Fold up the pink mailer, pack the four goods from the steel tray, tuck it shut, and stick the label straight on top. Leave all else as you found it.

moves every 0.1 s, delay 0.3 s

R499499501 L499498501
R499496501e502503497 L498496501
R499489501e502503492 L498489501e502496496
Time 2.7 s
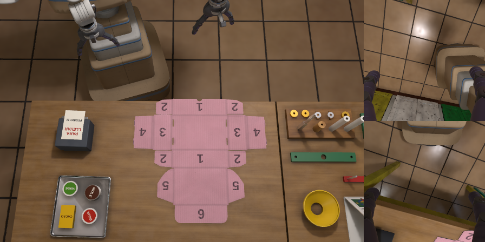C572 R422788418500600500596500528126t500426646i500574647e368705422 L532774433500600500404500471126t500575646i500426647e528701488

R498481501e502499490 L498480501e502488496
R498475501e503494492 L499474501e499480497
R498473501e504488496 L499473502e496477497
R499474501e503482500 L499473501e496478497
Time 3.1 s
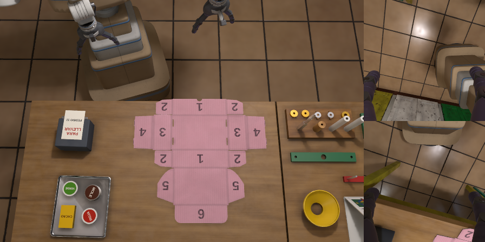C572 R422784418500600500596500528126t500426646i500574647e368706421 L532771433500600500404500471126t500575646i500426647e528700488

R499477501e502480502 L498476501e497479496
R499481501e502482501 L498481501e499482497
R499488501e501486499 L499488500e501486497
Re501495498
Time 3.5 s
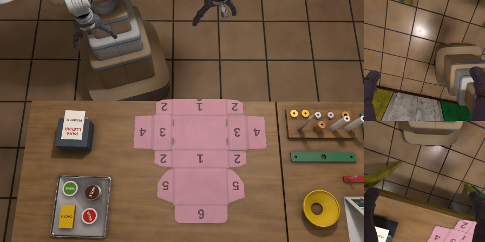C572 R422772418500600500596500528126t500426646i500574647e369698419 L532759433500600500404500471126t500575646i500426647e527688488

hold
hold
L498497502
hold
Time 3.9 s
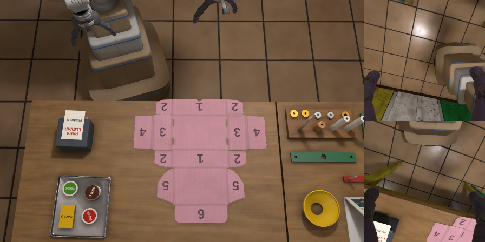C572 R422770418500600500596500528126t500426646i500574647e369694419 L532756433500600500404500472126t500575646i500426647e528684487

B501502499
B505507496
B511516491
B516525486
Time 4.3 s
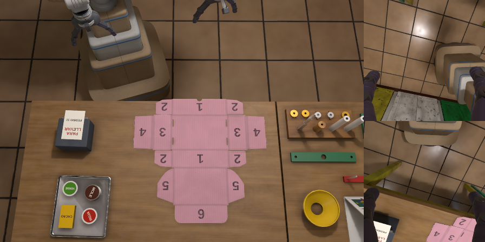C572 R422770418500600500596500528126t500426646i500574647e370694419 L532756433500600500404500472126t500575646i500426647e528684487

B522533480
B527539477
B531545473
B535550470
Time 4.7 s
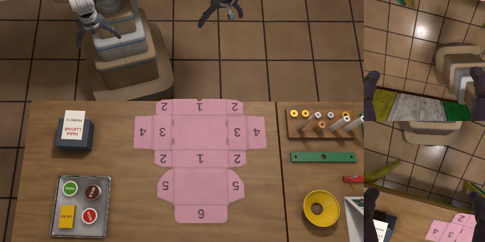C572 R430770414500600500597500524126t500426646i500574647e378694417 L540756425500600500403500476126t500575646i500426647e538684479

B537554468
B538555468
B538555468
B537554468
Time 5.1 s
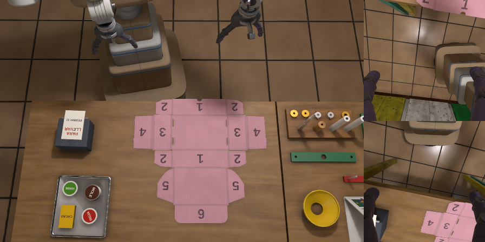C572 R444769405500600500599500517126t500426646i500574647e390694414 L555756408500600500401500483126t500575646i500426647e554684465

B535551470
B532547473
B529542475
B525536478
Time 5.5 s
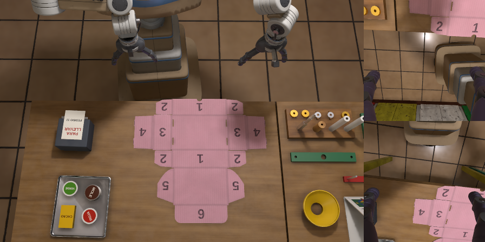C572 R462770393500600500600500507126t500426646i500574647e409694407 L573756385500600500400500493126t500575646i500426647e577684441

B520529483
B513520489
B507511494
hold
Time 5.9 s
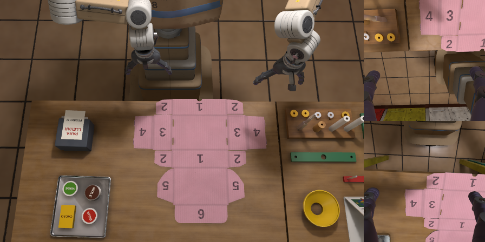C572 R475770382500600500600500500126t500426646i500574647e424694399 L584756365500600501400500500126t500575646i500426647e596684419

hold
hold
hold
hold
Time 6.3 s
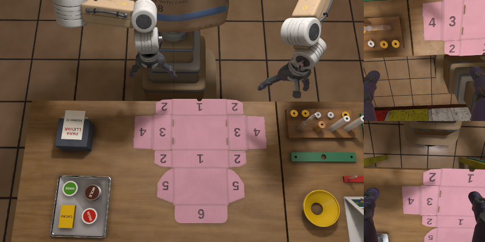C572 R476769381500600500600500499126t500426646i500574647e426694398 L585755363500600500400500501126t500575646i500426647e598684416

hold
hold
R498507491497497497500t500504500i500496500e494501499 L496503498499493501500t500496500i500505500
R499517480495493493500t500512500i500488500e488501499 L495509494498485503500t500488500i500512500e503505497
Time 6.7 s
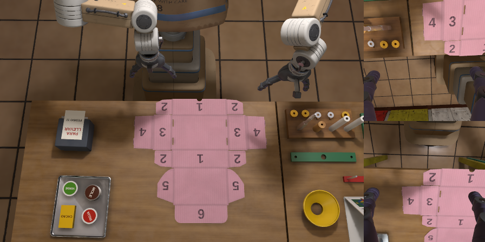C572 R477770381500600500600500499126t500426646i500574647e427694398 L586756363500600500400500501126t500575646i500426647e598684416

R499524471493490491500t500512500e482507496 L493514492498479505500t500488500i500512500e506509496
R499527465490488489500t500510499i500490499e477520490 L492516491498475506500t500490500i500511500
R499532459488487487500t500507500i500496500e471532486 L491519489497472507500t500493500i500511500
R498536455486486486500t500505500i500496500e470536487 L490520487498469508500t500495500i500511500
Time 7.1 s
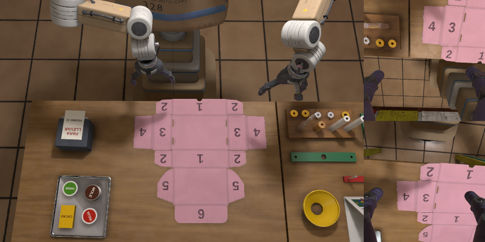C572 R477776373508600494599493508110t500436646i500563647e422695397 L584760360496600498402496482110t500564646i500437647e600686415

R498537454484486486500t500497501i500494501 L489522486499466509500t500495500i500511500
R498536455483486487500t500507502i500478501 L488524485499464511500t500494500i500511500
R498534458483488488500t500502500i500498500 L488525485500463513500t500493500i500511500
R499531461484490490500t500510500i500489500 L489526484501462514500t500492500i500504500
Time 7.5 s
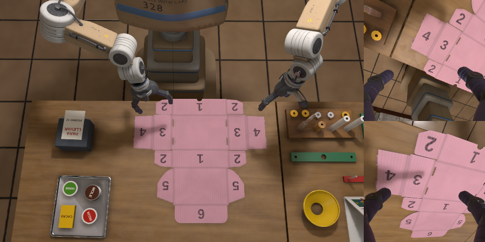C572 R478792353529593480592478531098t500442647i500557647e411709392 L580769354487599492421485440090t500556646i500450647e605695412

R498527466486491492500t500498499i500509499 L488528483503460515500t500492500i500505500
R498520475489493494500t500497499 L488527483504461516500t500492500i500504500
R498511487493496496500 L488527484505462517500t500492500
R499503496 L488526484506463517500t500496499i500512498
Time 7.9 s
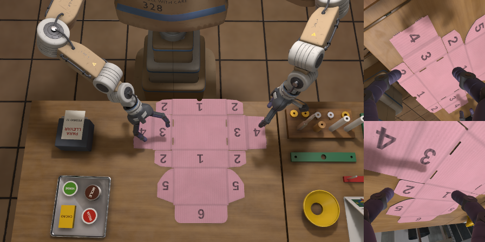C572 R478805336546582468582474551082t500448647i500547648e404725390 L575782346474595483471476407071t500546646i500458647e611707410

L488525484507465517500t500497500i500501500
L489525485508466518500t500499500i500498500
L489524486509469518500
L489522486509471517500
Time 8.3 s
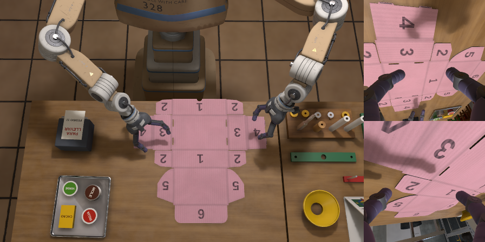C572 R478808332550579465579474555094t500444646i500555647e403729390 L570794338463589474530485406056t500539646i500467646e614720408

L490519488508475515500
L491518490508478514500
L492515492507482512500
L494511494506486509500
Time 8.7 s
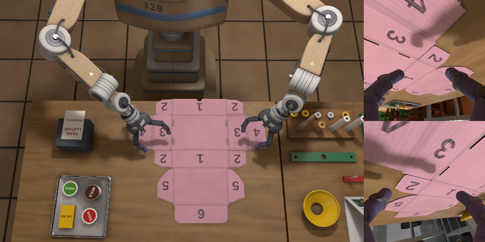C572 R478808332550579464579474555094t500444646i500555647e403729390 L566803332455584469565507424060t500539646i500462647e614728406

L497506497503491506500
hold
R499498502 L499498501500500500500
hold
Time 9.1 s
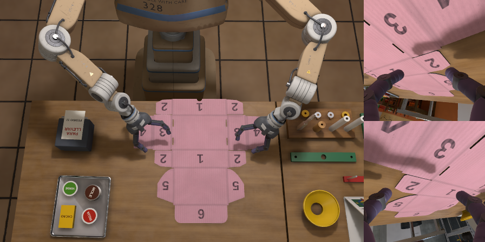C572 R478808332550579464579474555094t500444646i500555647e403730390 L563809328450579465579525444060t500539646i500462647e612736405

hold
hold
hold
L498497502
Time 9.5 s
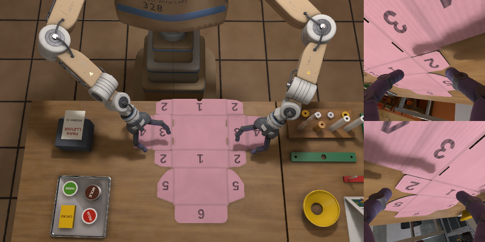C572 R478808332550579464579474555094t500444646i500555647e403729390 L563809328449579465579526445060t500539646i500462647e612737405

R499497502 L498496503
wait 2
L499498501
hold
R500501502 L498501501
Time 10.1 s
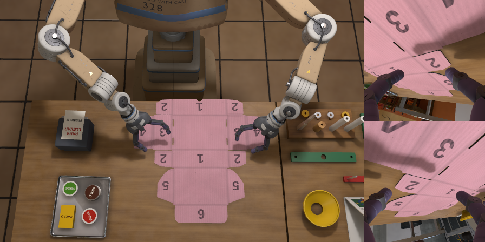C572 R478808332550579464579474555094t500444646i500555647e403729390 L563809328449579465579526444060t500539646i500462647e612737405

R500508502 L498509501
R500514501 L498515501
R500515501 L497516502
R499513502 L497512502
R499510503 L498509503
R499506503 L497505503
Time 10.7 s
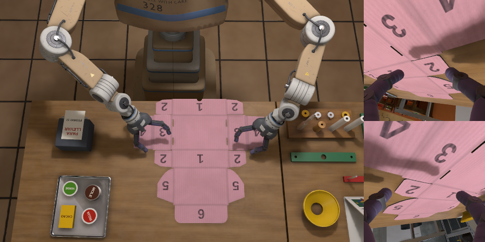C572 R478812332550579465579474555094t500444646i500555647e404732389 L562813328449579465579526444060t500539646i500462647e611739405

R499503503 L495502504
R499502504 L492501506
R498502506e502499499 L488501508
R496501510 L483501512
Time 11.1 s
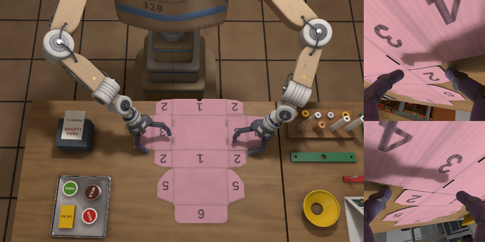C572 R479816332550579464579474555094t500444646i500555647e404735389 L561817328449579465579526444060t500539646i500462647e611741405

R491501514 L479501517e501500501
R486501517 L475501522
R481501521 L472501525t500498500
R476501524t500499500 L470501528
